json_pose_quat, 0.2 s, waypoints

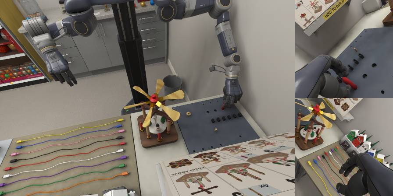R 333 -302 299, 0 0 -100, 94 35 0, 22, tips 15 28 124, 23 65 126, 6 66 125, -10 40 66, -21 39 60. L 474 447 50, 25 -8 -97, -91 31 -26, 21, tips 15 -29 124, 24 -65 125, 6 -65 125, -10 -40 66, -21 -39 59. Base. Camera 883 -16 708, -65 5 -76, 19 98 -9
{"right": {"position": [0.333, -0.302, 0.299], "rotation": [0.000, -0.571, -0.821, -0.002], "gripper": 0.022, "thumb": [0.015, 0.028, 0.124], "index": [0.023, 0.065, 0.126], "middle": [0.006, 0.066, 0.125], "ring": [-0.010, 0.040, 0.066], "little": [-0.021, 0.039, 0.060]}, "left": {"position": [0.474, 0.447, 0.050], "rotation": [0.077, -0.577, 0.806, -0.106], "gripper": 0.021, "thumb": [0.015, -0.029, 0.124], "index": [0.024, -0.065, 0.125], "middle": [0.006, -0.065, 0.125], "ring": [-0.010, -0.040, 0.066], "little": [-0.021, -0.039, 0.059]}, "base": [0.000, 0.000, 0.000]}

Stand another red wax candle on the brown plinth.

{"right": {"rotation": [0.001, -0.572, -0.820, -0.003], "thumb": [0.014, 0.029, 0.124], "middle": [0.006, 0.065, 0.125], "little": [-0.022, 0.039, 0.059]}, "left": {"position": [0.474, 0.448, 0.049], "gripper": 0.013, "thumb": [0.015, -0.033, 0.124], "index": [0.024, -0.060, 0.125], "middle": [0.006, -0.061, 0.125], "ring": [-0.010, -0.040, 0.065], "little": [-0.021, -0.039, 0.058]}}
